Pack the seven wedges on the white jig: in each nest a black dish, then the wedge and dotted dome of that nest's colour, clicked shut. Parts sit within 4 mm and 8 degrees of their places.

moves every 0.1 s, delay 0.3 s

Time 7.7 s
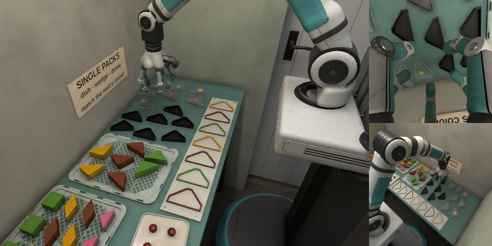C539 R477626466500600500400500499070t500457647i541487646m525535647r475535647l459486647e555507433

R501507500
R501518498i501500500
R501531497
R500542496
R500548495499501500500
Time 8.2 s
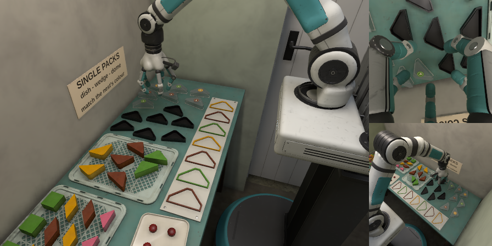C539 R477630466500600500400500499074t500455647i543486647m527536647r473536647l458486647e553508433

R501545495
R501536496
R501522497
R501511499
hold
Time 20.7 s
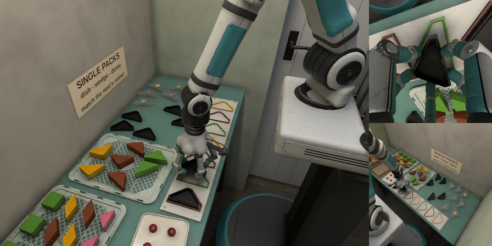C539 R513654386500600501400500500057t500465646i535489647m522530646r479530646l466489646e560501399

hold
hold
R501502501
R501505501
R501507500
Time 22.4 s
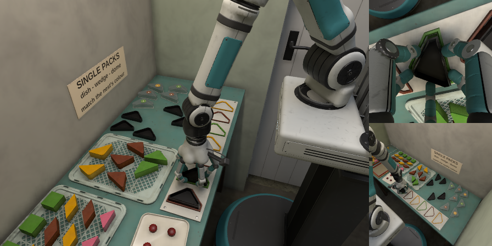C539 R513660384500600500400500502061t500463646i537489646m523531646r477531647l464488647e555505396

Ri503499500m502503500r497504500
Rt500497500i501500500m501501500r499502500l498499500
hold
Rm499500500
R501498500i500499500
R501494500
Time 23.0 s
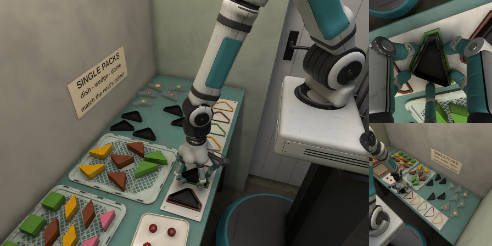C539 R513660384500600500400500502070t500458647i540487646m526534646r475535647l460487647e555505396

R501490501
R501485502
R501482503t500498500i502500500m501501500r499501500l498499500
R500483511t500497500m502502500r499502500
R498488522500499500500
R496493539t500499500l499500500
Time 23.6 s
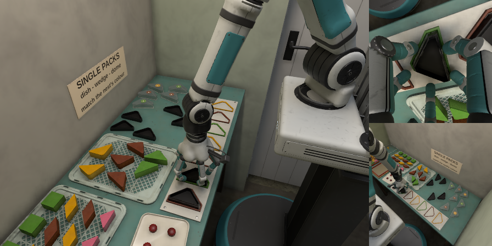C539 R513656384500600500400500502070t500458647i540487646m525535646r475535647l460487647e559502398

R494497553500498500500
R493499562500498500500
R492500566501498500500
R492500567501498500500
R492500567501498500500
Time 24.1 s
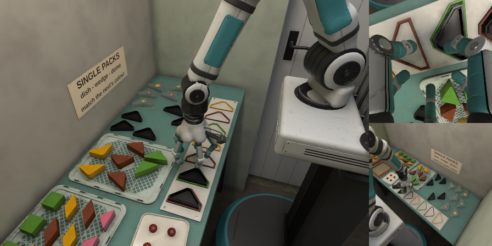C539 R511651400500600499400500500074t500455647i542487646m526536646r474537647l458486647e561500406

R493502567501498500500
R493505566501498500500
R493509558501498500500
R495511546
R497509529
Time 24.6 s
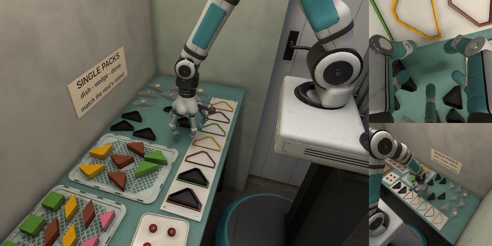C539 R506652436500600499400500496074t500455647i542487646m527536646r474537647l458486647e558502423

R499506515
R500503505
R500501501
hold
hold
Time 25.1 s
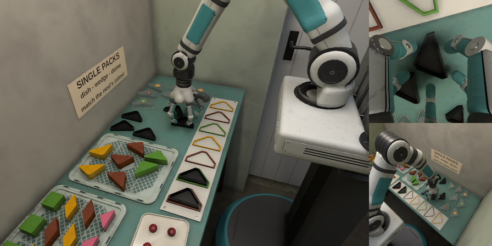C539 R504657457500600499400500494074t500455647i542487646m527536646r474537647l458486647e554508434

R501503500
R501506500
R501508500
R501509500
R500507500
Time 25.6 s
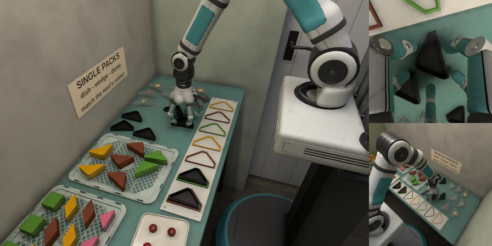C539 R504658457500600500400500494074t500455647i542487646m527536646r474537647l458486647e553509435

R500504500500499501500t500502500i499500500m499499500r501498500l502501500
R501502500t500505500i495501500m497496500r503495500l505502500
R502500500500500500500t500508500i492502500m495494500r505493500l509503500
Rt500510500i490503500m494492500r506491500l511503500
Rt500511500i489504500m493491500r507491500l511504500
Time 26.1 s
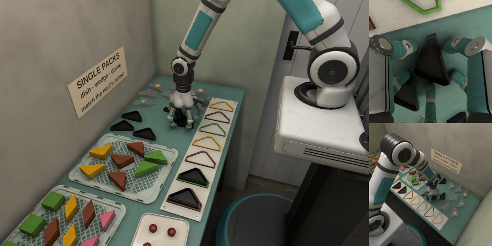C539 R503662457500600500400500494074t500455647i542487646m526536646r474536647l458486647e551511436

Rt500502500i499500500m499498500r501499500l502501499
Rt500502498i494502498m497496498r504495497l507502497
Rt500505497i490503495m494493496r506492495l511503495
Ri490503496
R501495500
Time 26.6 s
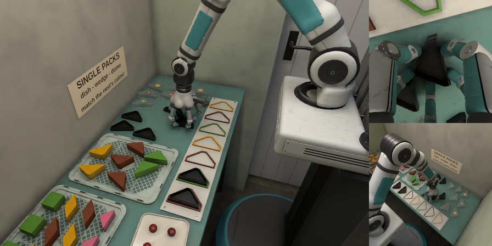C539 R504662457500600500400500494059t500464647i536488648m523531647r478530648l465489648e551511436

R501489500r506494497
R501483500i490502497l509504497
R502480498
R504482491
R507486481500501500500
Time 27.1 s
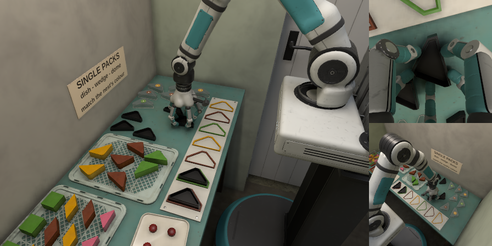C539 R504660457500600500400500494057t500464646i536489646m522530646r479529646l466488647e552510435

R512492467500502500500
R516497453500502500500
R519499445500502500500
R519500442499502500500
R520501441499502500500
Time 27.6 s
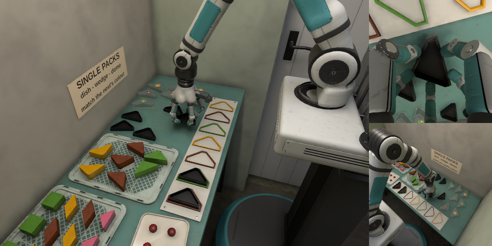C539 R506652448500600500400500495057t500464646i535489646m522530646r479529646l466489647e558504429

R520502443499503500500
R517504451i490501497m493495498r505494498
R514505461499502500500
R509505475
R505503488
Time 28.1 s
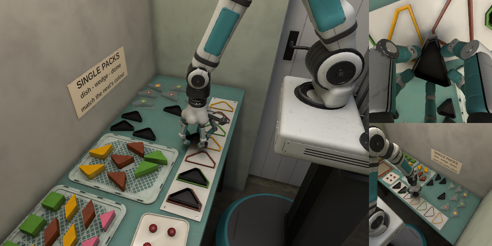C539 R516653417500600501400500500057t500464646i535489646m522530646r479529646l466489647e562499414

R502501496
hold
hold
hold
R501502501
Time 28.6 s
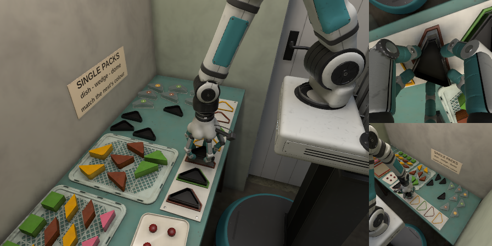C539 R520655405500600500400500501057t500464646i535489646m522530646r479529646l466489647e562499408

R501505501
R501508501500501500500
R501508500
R501507500
R501505501
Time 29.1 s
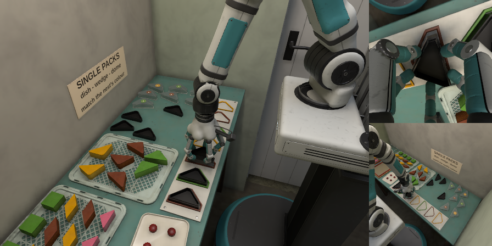C539 R520656405500600500400500501057t500464646i535489646m522530646r479529646l466489647e560500408

R501503501
R501502500t500504499i492500498m494496498r505495499l507502498
Rt500501499i497500499m498499499r502498499l503501499
Rt500499500i501500500m501500500r500501500l500500501
Rm500501500l499500500
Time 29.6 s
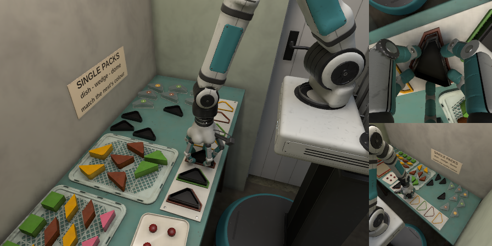C539 R520660405500600500400500502057t500464646i535489646m522530646r479529646l466489647e557503407

Rt500499500i501500500m500501500r499501500
R501500501t500499500i501499500m500501500l498499500
Rt500497500i503498500m501503500r498503500l496499500
Rt500495500i505498500m502505500r497504500l493498500
Ri505498500m502504500r496505500
Rm502503500r497504500l497499500
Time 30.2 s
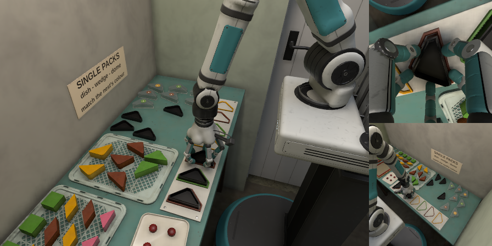C539 R520660405500600500400500502061t500462646i538488647m524532647r478531647l464488647e556503407

Ri500499500m501500500r499501500
Ri499500500m500499500l501500500
R501497501m499499500r501499500
R501494501
R501490500
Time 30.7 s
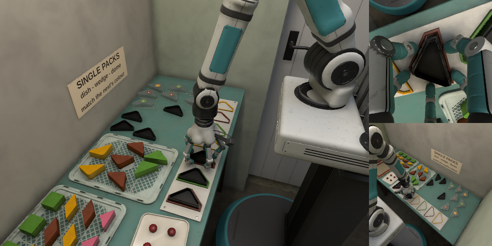C539 R520660405500600500400500502071t500458646i542486647m526535647r474535647l458487647e556503407

R501485500
R500481502i499501500m499499500r501499500l501500500
R494483506t500503500i495502499m497496499r503496499l505502499
R485488511t500501500i499501500m500499500r500499500l501500500
R472493518
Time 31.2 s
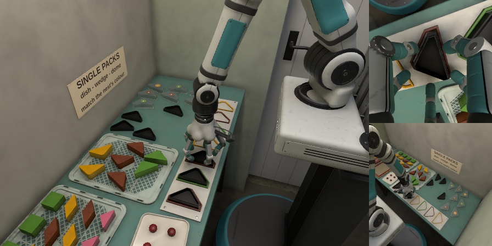C539 R520656405500600500400500502070t500458646i541486647m525535647r475535647l459487647e560500408

R462497524t500499500
R455500529
R452500531r500501500
R451499532
R452499532
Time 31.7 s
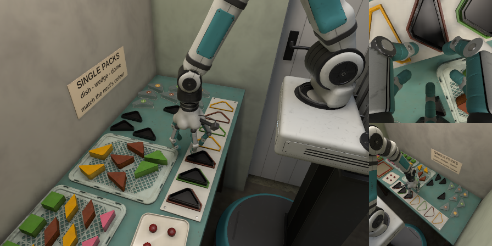C539 R503651415500600500400500502067t500459646i540487647m525533646r475533647l461487647e557502413

R453500531
R454502530
R459503526
R468504521
R480503513
